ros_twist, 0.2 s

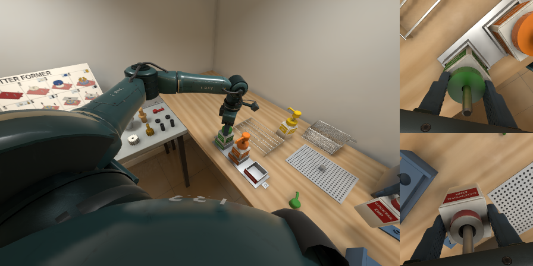R 446 -316 172, 0 0 -100, 74 67 0, 56. L 524 179 110, -1 1 -100, -97 -23 1, 46. Base. Camera 96 44 542, 57 38 -73, 55 -83 0

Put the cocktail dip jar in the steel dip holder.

right_twist: {linear: {x: 0.002, y: 0.267, z: 0.011}, angular: {x: 0.00, y: 0.00, z: 0.50}}
right_gripper: {position: 0.053}
left_twist: {linear: {x: 0.001, y: 0.002, z: -0.001}, angular: {x: -0.03, y: 0.03, z: -1.93}}
left_gripper: {position: 0.040}
cmd_vel: {linear: {x: 0.000, y: 0.000}, angular: {z: 0.00}}
